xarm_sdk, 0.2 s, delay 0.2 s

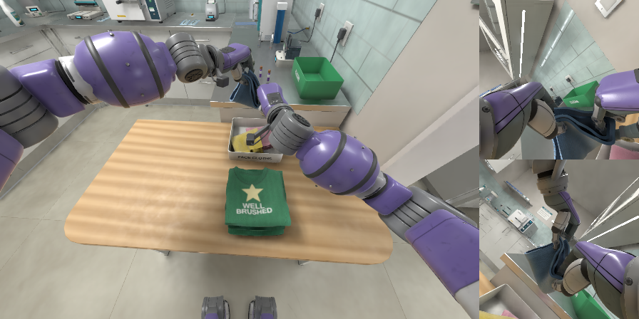R 615 -72 1014, 70 1 -71, 70 17 69, 0, tips 16 38 124, 16 56 125, 6 45 63, -10 43 56. L 672 -28 1074, 43 -37 -83, -63 54 -56, 1, tips 16 -35 124, 16 -57 124, 7 -45 63, -10 -43 55. Base. Head 0 52. Camera 161 0 1309, 62 0 -78, 0 -100 0
right.set_servo_cartesian([615.5, -71.7, 1014.2, 135.8, 6.5, 97.1])
right.set_gripper_position(0)
right.move_thumb(15.6, 38.1, 123.9)
right.move_index(16.4, 56.3, 125.2)
right.move_middle(6.5, 45.0, 62.9)
right.move_ring(-10.0, 43.1, 55.7)
left.set_servo_cartesian([672.0, -28.3, 1074.3, -145.6, 0.1, -130.5])
left.set_gripper_position(11)
left.move_thumb(16.3, -34.8, 123.8)
left.move_index(16.2, -57.1, 124.1)
left.move_middle(6.8, -45.0, 62.7)
left.move_ring(-10.3, -43.0, 55.4)
base.move(0.0, 0.0, 0.0)
head.move(-0.1, 51.7)

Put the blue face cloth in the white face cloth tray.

right.set_servo_cartesian([623.0, -87.6, 1015.3, 141.4, 10.6, 107.0])
right.move_thumb(15.6, 49.0, 119.9)
right.move_index(18.1, 45.4, 121.4)
right.move_middle(6.4, 45.0, 62.8)
right.move_ring(-10.0, 43.2, 55.7)
left.set_servo_cartesian([674.8, -25.2, 1065.1, -146.3, 0.1, -128.7])
left.set_gripper_position(0)
left.move_thumb(16.2, -46.3, 120.2)
left.move_index(18.0, -46.5, 120.2)
left.move_middle(6.7, -45.1, 62.8)
base.move(-0.1, 0.2, 0.0)
